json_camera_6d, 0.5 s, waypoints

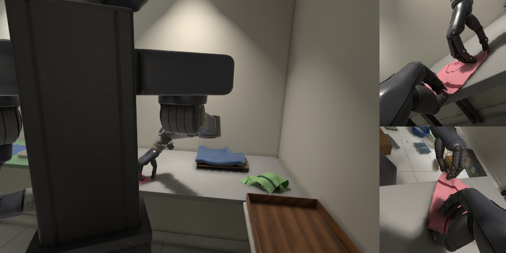R -210 250 1045, -2 98 20, -85 9 -52, 38, tips 15 20 124, 21 73 125, 4 73 125, -13 74 122, -28 76 110. L -313 275 945, -8 66 75, 7 75 -65, 0, tips 13 -47 121, 16 -58 125, 4 -58 125, -13 -53 121, -28 -54 109. Base. Camera 1259, 2 -98 -21
{"right": {"position": [-0.210, 0.250, 1.045], "rotation": [0.524, 0.184, -0.832, -0.852, 0.085, -0.517], "gripper": 0.038, "thumb": [0.015, 0.020, 0.124], "index": [0.021, 0.073, 0.125], "middle": [0.004, 0.073, 0.125], "ring": [-0.013, 0.074, 0.122], "little": [-0.028, 0.076, 0.110]}, "left": {"position": [-0.313, 0.275, 0.945], "rotation": [0.994, -0.005, 0.107, 0.074, 0.755, -0.652], "gripper": 0.000, "thumb": [0.013, -0.047, 0.121], "index": [0.016, -0.058, 0.125], "middle": [0.004, -0.058, 0.125], "ring": [-0.013, -0.053, 0.121], "little": [-0.028, -0.054, 0.109]}, "base": [0.000, 0.000, 0.000]}

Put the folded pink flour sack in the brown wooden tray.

{"right": {"position": [-0.209, 0.254, 1.046], "rotation": [0.524, 0.186, -0.831, -0.849, 0.033, -0.527], "gripper": 0.039, "thumb": [0.015, 0.020, 0.125], "index": [0.020, 0.073, 0.125], "middle": [0.005, 0.075, 0.126], "ring": [-0.013, 0.073, 0.122], "little": [-0.028, 0.076, 0.110]}, "left": {"position": [-0.313, 0.275, 0.945], "rotation": [0.994, -0.006, 0.107, 0.075, 0.754, -0.653], "gripper": 0.000, "thumb": [0.019, -0.072, 0.106], "index": [0.020, -0.038, 0.116], "middle": [0.005, -0.048, 0.121], "ring": [-0.013, -0.053, 0.121], "little": [-0.027, -0.055, 0.109]}, "base": [0.000, 0.000, 0.000]}
